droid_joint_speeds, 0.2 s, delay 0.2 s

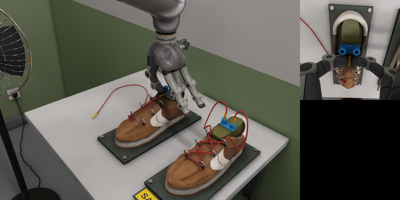R joints -1 41 -29 77 0 76 58, 687 -196 121, 5 -2 -100, -34 -94 0, 11, tips 0 -18 158, 30 122 159, 0 16 161, -30 122 160. Torso joints 684. Camera 36 -491 551, 74 40 -54, 48 -87 3

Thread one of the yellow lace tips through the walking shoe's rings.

[-0.06, -0.13, -0.02, 0.20, -0.01, -0.08, 0.02, 0.92, 0.000, 0.000, 0.000, 0.000, 0.004, -0.006, 0.000, 0.000, 0.000, 0.000, 0.000, 0.000, 0.000]
